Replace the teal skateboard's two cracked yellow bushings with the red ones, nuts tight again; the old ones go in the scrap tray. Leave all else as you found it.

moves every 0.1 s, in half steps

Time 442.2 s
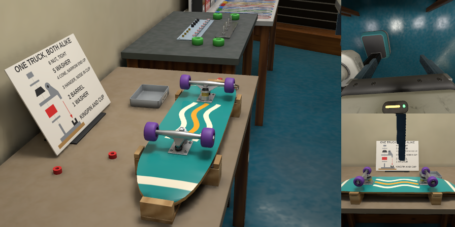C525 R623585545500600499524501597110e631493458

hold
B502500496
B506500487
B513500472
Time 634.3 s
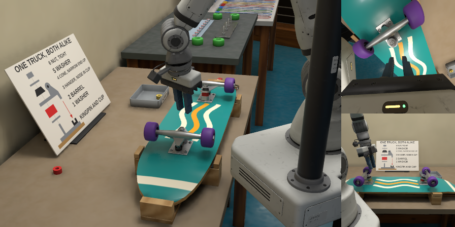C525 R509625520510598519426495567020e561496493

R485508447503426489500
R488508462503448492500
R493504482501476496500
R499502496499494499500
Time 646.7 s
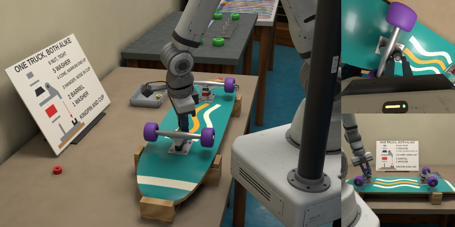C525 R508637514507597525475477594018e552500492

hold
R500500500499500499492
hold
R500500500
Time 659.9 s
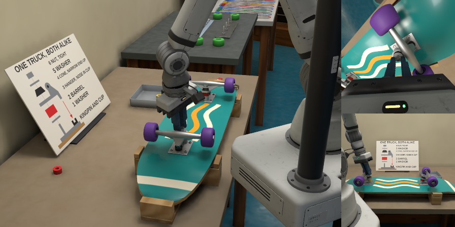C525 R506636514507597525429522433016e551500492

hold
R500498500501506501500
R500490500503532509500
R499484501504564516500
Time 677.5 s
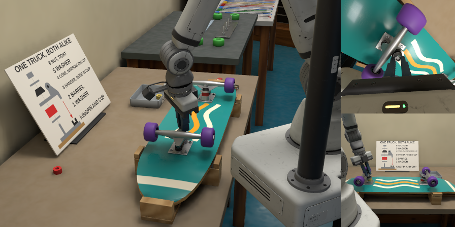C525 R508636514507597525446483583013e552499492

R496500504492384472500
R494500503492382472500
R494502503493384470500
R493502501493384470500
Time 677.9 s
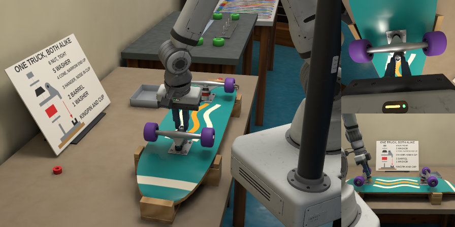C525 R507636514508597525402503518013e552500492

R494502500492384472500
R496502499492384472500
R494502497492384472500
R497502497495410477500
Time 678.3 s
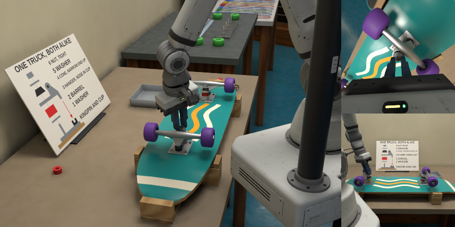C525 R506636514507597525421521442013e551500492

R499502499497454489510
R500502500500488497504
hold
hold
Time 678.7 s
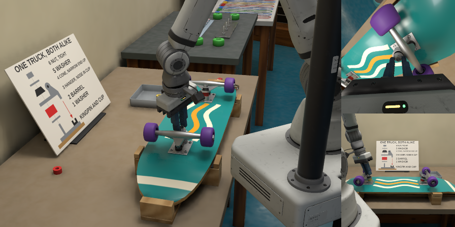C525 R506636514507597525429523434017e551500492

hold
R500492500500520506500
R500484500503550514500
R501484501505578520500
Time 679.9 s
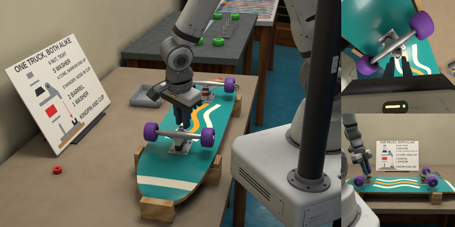C525 R508633514507597525430487570017e554498492

R503502494507598524500
R501506499505574520500
R500514500501538510493
R499516501
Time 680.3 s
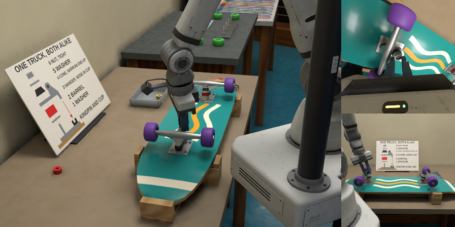C525 R508635513507597525476478594014e553499491

hold
R499506501500498500495
hold
R497504503499472493500
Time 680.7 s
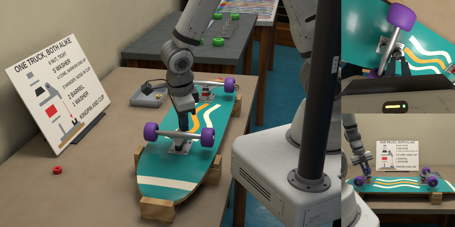C525 R508635513507597525474478594013e553499492

R497504506496428482500
R497504506493396473500
R494504506493384470500
R494504503492382469500
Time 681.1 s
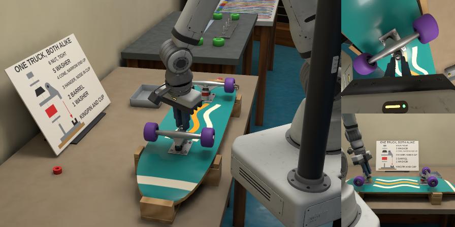C525 R508635514507597525423489564013e553499492

R494506503492382469500
R493506501490382470500
R494506500492382472500
R494506500492382472500
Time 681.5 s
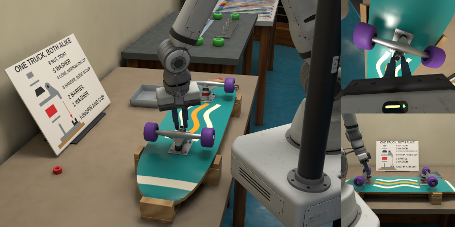C525 R506635514507597525401511488013e552499492

R496506499493382470500
R497506497495410477500
R499506499497452489510
R500506500499486496505
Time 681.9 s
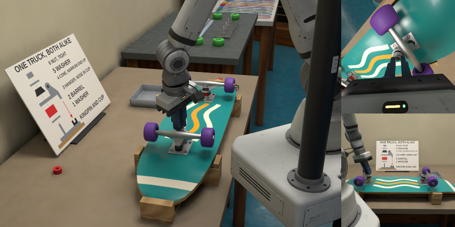C525 R506635514507597525428522434016e551500492

hold
R500502500
hold
hold
hold
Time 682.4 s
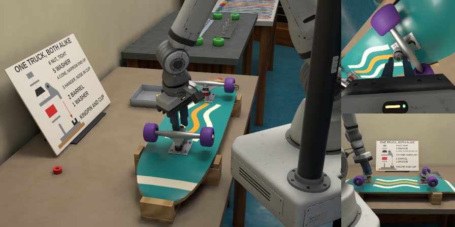C525 R506636514508596525428523434023e551500492

hold
hold
R500494500500518506500
R500486500503550514500
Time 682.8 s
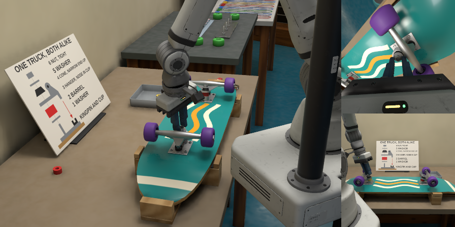C525 R506636514507597525426522437018e551500492

R501484501505578520500
R504490501505592523500
R504498501507596524500
R506500500508598526500
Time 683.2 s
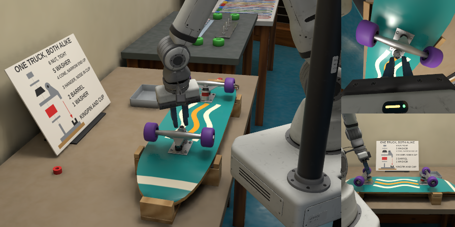C525 R506633514507597525401510491018e553499492

R507500499508600526500
R507500499505600526500
R506500497505598526500
R504500496507598524500
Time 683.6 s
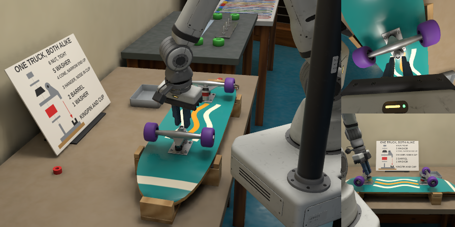C525 R508633514507597524418492557018e554498492

R504500493507600524500
R503502494507600524500
R501506499505574520500
R500514500504538510500
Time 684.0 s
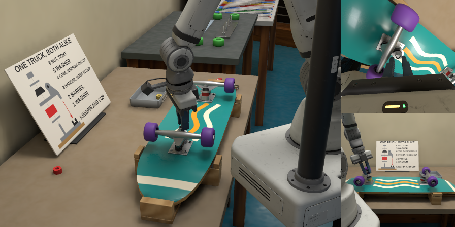C525 R508634513507597525471478593018e554499491

R500514503500510503500
R499508501
hold
hold
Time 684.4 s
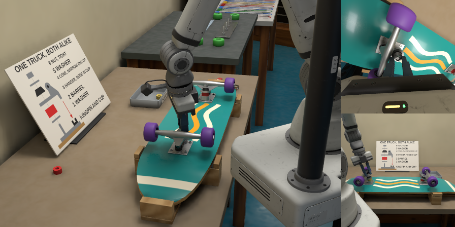C525 R508636513507597525475478594018e552499492

R500500500500500500492
hold
hold
R500500500
hold
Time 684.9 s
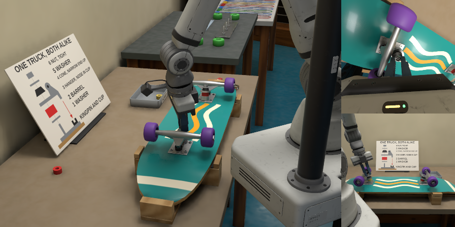C525 R508636513507597525475478594013e552499492

R499500501499472493496
R499500504496428482504
R497500506493396473500
R496500504492386472500
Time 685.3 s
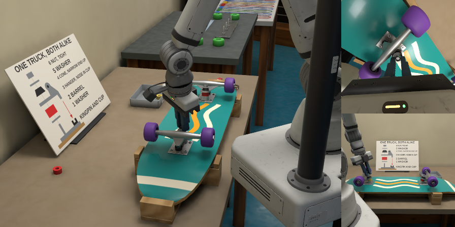C525 R508636514507597525437485576013e552499492

R496500504493384470500
R494500503493384470500
R494500503493384470500
R494500500492384472500
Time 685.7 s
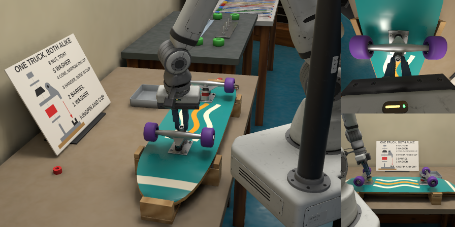C525 R507636514508597525402504517013e552500492

R494500500492384472500
R496502499492384472500
R496502499495412477500
R499500499497456489510
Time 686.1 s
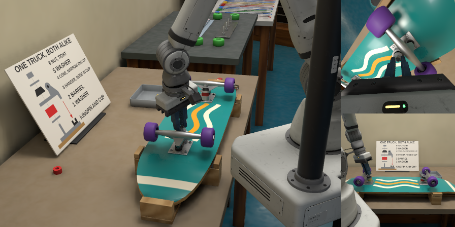C525 R506636514508597525425522437013e551500492

R500500500499488499505
hold
hold
hold
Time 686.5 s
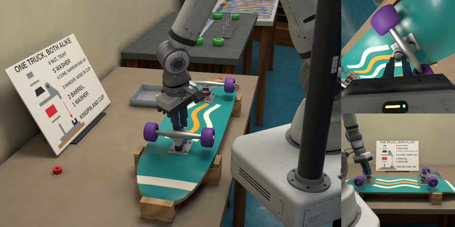C525 R506636514507597524429522433018e551500492

R500494500503520506500
R500486500504552513500
R501484501505578520500
R503490503505592523500
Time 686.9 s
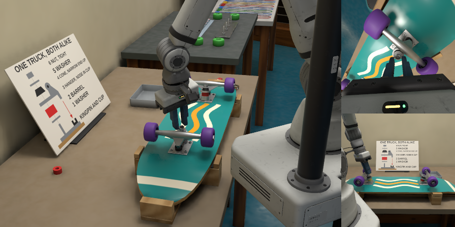C525 R506634514507597525411517459018e553499492

R506498503507598524500
R506500500507600524500
R507500499508598526500
R506500497507598527500
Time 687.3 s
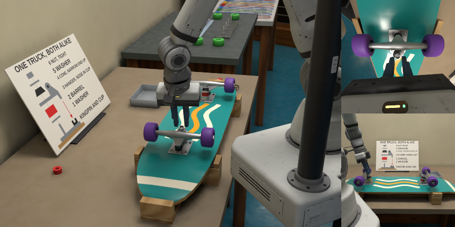C525 R507633514508597525402503518018e554499492

R506500497507598527500
R504500496505600526500
R506500494507600524500
R504502493507600524500
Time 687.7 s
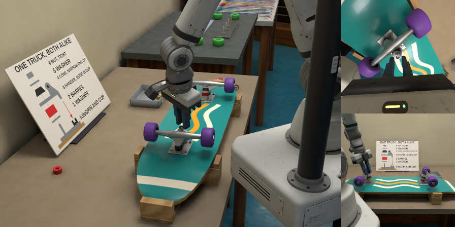C525 R508633513507597525444483581018e555498491

R503506497504574518500
R499514501501538510492
R499514504
R499508501
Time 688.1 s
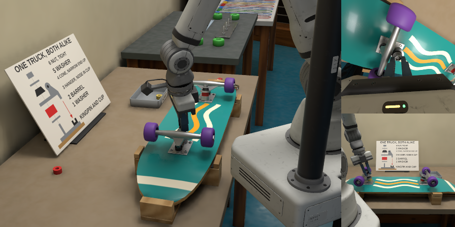C525 R508635513507597525476478594013e553499492

hold
R499504501500498500496
R499502501499470493496
R499502504496428482505
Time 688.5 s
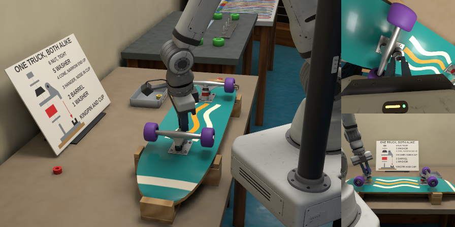C525 R508635513507597525469478593013e553499492

R496502504493396473500
R496502504493384470500
R494502503493382470500
R494502503492382469500
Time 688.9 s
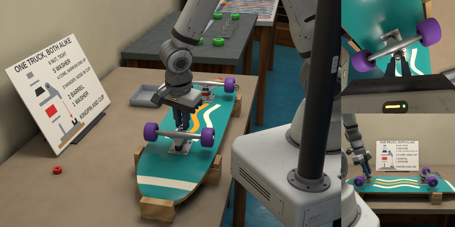C525 R507635514507597525412495547013e552499492

R493504501492382469500
R494504500492382472500
R496504499492382472500
R494504497492382472500
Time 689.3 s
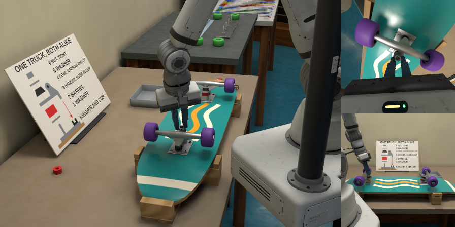C525 R506635514507597525406515468013e552500492

R497504497495410477500
R499504499497454489510
R500504500499486496505
hold
